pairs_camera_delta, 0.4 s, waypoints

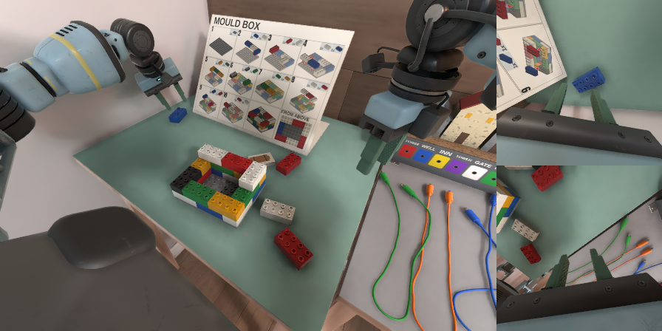R 216 -7 360, -1 73 68, 87 -33 37, 41. L -232 -203 672, 17 45 88, -86 50 -8, 45. Base. Head 38 43. Camera 371, 0 -73 -69

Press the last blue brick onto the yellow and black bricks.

R: position x=+0 y=+0 z=+0 | L: position x=+0 y=+3 z=+3 rotation rx=-7.3 ry=+7.2 rz=+21.6 | head pan=-0.1 tilt=+0.0
